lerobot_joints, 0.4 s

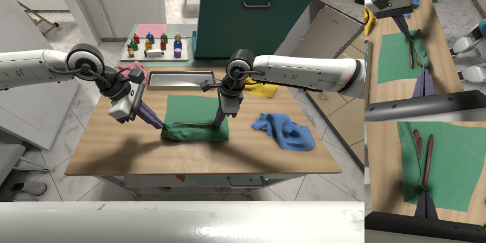R joints 86 36 -97 98 -94 80 -23, 462 -148 848, 0 1 -100, 100 -6 0, 2. L joints 93 49 -99 115 -78 59 -32, 404 83 918, -1 -45 -89, -100 6 -2, 2. Torso joints 353. Base. Head 0 55. Camera 142 1 1311, 57 0 -82, 0 -100 0
{"right_j1.pos": 85.7, "right_j2.pos": 35.8, "right_j3.pos": -97.1, "right_j4.pos": 98.5, "right_j5.pos": -94.4, "right_j6.pos": 80.5, "right_j7.pos": -23.1, "right_grip.pos": 1, "left_j1.pos": 93.2, "left_j2.pos": 49.1, "left_j3.pos": -99.1, "left_j4.pos": 115.4, "left_j5.pos": -78.2, "left_j6.pos": 59.3, "left_j7.pos": -31.8, "left_grip.pos": 1, "t1.pos": 352.7, "forward.pos": 0.0, "left.pos": 0.0, "turn_left.pos": 0.0, "pan.pos": -0.1, "tilt.pos": 55.1}

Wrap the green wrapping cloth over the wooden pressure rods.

{"right_j1.pos": 87.8, "right_j2.pos": 42.1, "right_j3.pos": -94.9, "right_j4.pos": 101.3, "right_j5.pos": -88.8, "right_j6.pos": 82.8, "right_j7.pos": -27.3, "right_grip.pos": 0, "left_j1.pos": 94.7, "left_j2.pos": 40.4, "left_j3.pos": -100.5, "left_j4.pos": 106.5, "left_j5.pos": -77.2, "left_j6.pos": 66.2, "left_j7.pos": -31.0, "left_grip.pos": 4, "t1.pos": 352.9, "forward.pos": -0.1, "left.pos": 0.0, "turn_left.pos": 0.0, "pan.pos": -0.1, "tilt.pos": 55.1}
